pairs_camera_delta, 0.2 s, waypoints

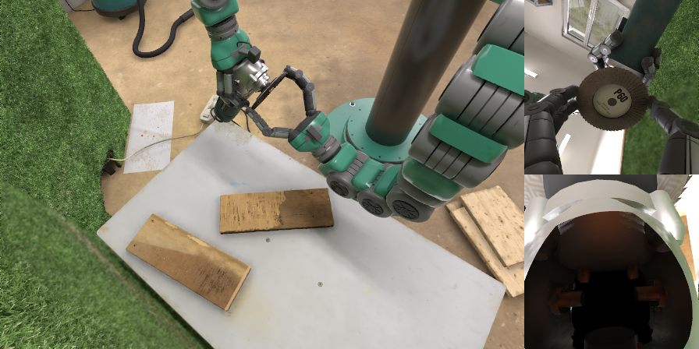R -33 -177 686, 26 62 74, -64 69 -34, 41, tips 0 -35 144, 12 19 143, -12 28 147. L 19 -167 624, -71 -69 -11, -70 71 6, 93, tips 0 57 145, 12 -52 146, -12 -54 146. Camera 856, -6 -50 -86

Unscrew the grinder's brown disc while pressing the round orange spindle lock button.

R: position x=+1 y=+1 z=-3 rotation rx=+1.2 ry=-1.7 rz=+1.6 grip=-15 thumb thumb_x=+0 thumb_y=+31 thumb_z=-9 index index_x=+0 index_y=-14 index_z=-5 middle middle_x=+0 middle_y=-26 middle_z=-9 | L: position x=-1 y=-4 z=-2 rotation rx=+28.2 ry=+27.3 rz=+4.1 grip=-15 thumb thumb_x=+0 thumb_y=-38 thumb_z=-4 index index_x=+0 index_y=+30 index_z=-2 middle middle_x=+0 middle_y=+33 middle_z=-2
